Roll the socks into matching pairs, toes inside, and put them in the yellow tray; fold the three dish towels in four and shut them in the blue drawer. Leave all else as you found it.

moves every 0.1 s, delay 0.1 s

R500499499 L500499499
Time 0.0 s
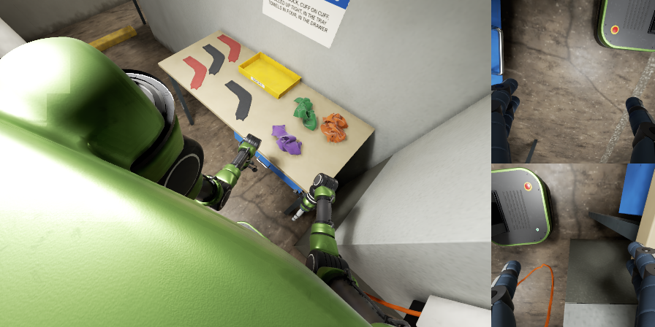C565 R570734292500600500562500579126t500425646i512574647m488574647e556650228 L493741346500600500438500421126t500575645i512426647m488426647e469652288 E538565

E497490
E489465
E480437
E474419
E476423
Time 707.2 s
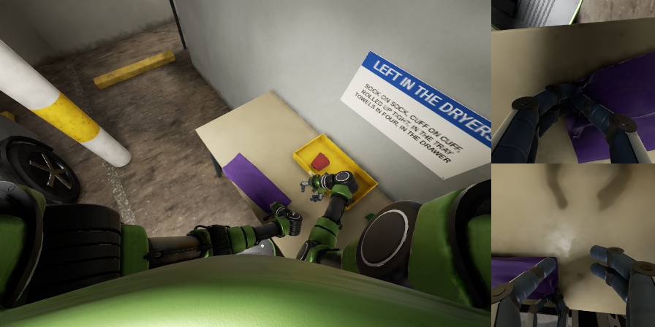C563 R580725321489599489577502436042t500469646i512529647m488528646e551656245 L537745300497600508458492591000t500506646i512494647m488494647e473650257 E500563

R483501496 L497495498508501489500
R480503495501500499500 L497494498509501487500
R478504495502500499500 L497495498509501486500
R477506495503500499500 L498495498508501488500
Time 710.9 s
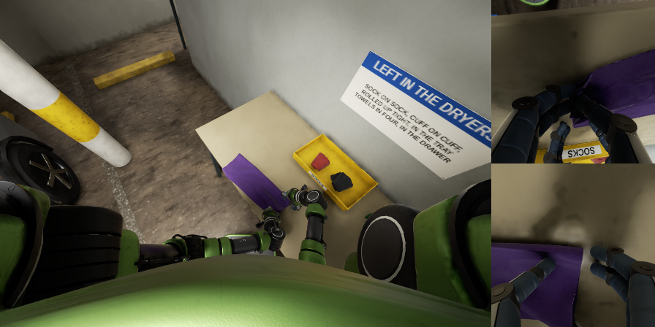C563 R558743315496600503576505435042t500469646i512529647m488528646e546653228 L537742299531590531456485588000t500506646i512494647m488494647e452655250 E500563

hold
hold
hold
hold
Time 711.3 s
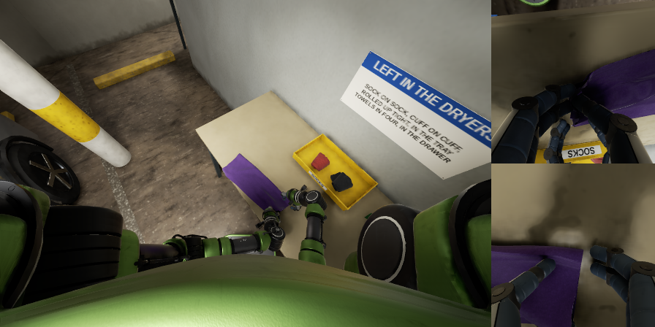C562 R562742317497600503576504435042t500469646i512529646m488528646e550651230 L540739300531590531456485588000t500506646i512494647m488494647e456653251 E500563

R499501500t500504500i500496500m500497500
R498501501500500501500t500505500i500495500m500496500
Rt500505500
R497501501501500502500t500505500i500495500m500496500
Rt500505500i500495500m500496500
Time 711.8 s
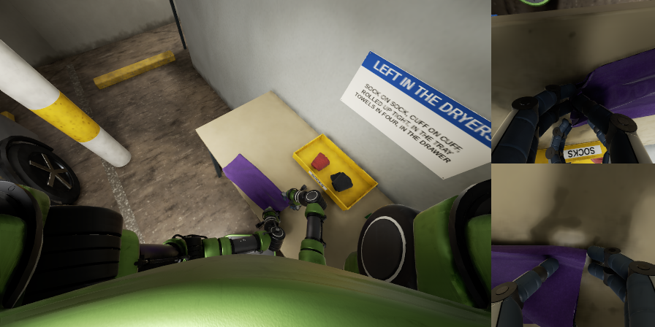C562 R562742317497600503576505435034t500474646i512525646m488525646e550651231 L540739300531590531456485588000t500506646i512494647m488494647e456653251 E500563

R497500500501500502500t500505500m500496500
R497500500501500502500t500505500i500496501m500496501
R497500500t500505500i500496501m500496501
R497501501502500502500t500505500i500496500m500496500
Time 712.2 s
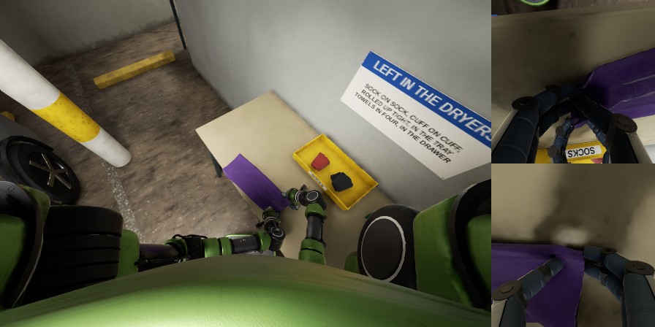C563 R558744316495600504576507435024t500480646i512521647m488521647e546653229 L537742299531590531456485588000t500506646i512494647m488494647e452655250 E500563

R497501501t500505500i500494500m500494500
Rt500506500i500494500m500494500
R497501501501500501500t500506500
R497501501501500501500t500506500i500495500m500495500
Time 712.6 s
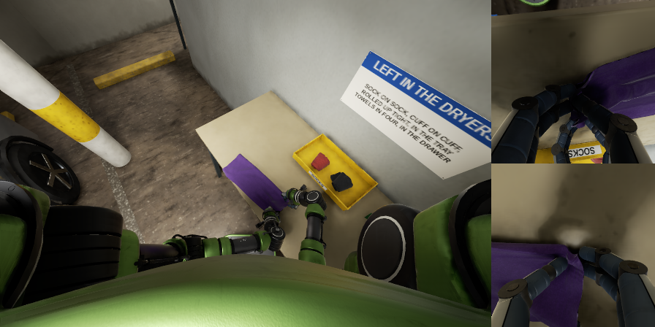C562 R560742318494600506576508435013t500485646i512515647m488515647e550651231 L540739300531590531456485588000t500506646i512494647m488494647e456653251 E500563

R497501501501500502500t500506500i500494500m500495500
R497501500501500502500t500506500m500495500
R497501500501500502500t500506500i500494500m500494500
Rt500507499i500494499m500494499
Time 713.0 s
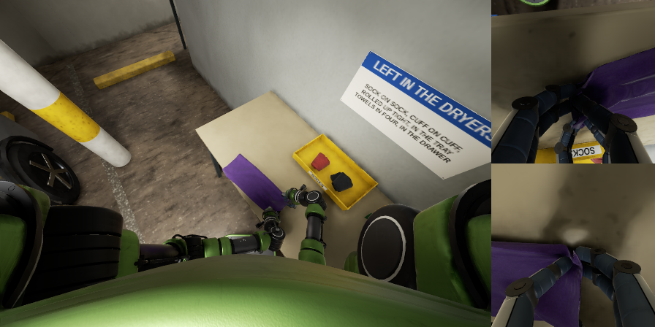C562 R560742319492599507576510435004t500491646i512511647m488512647e550651231 L540739300531590531456485588000t500506646i512494647m488494647e456653251 E500563

R498502500501500501500t500502499i500493499m500493499
R498502500501500501500i500492499m500497499
Ri500492499
Ri500492499
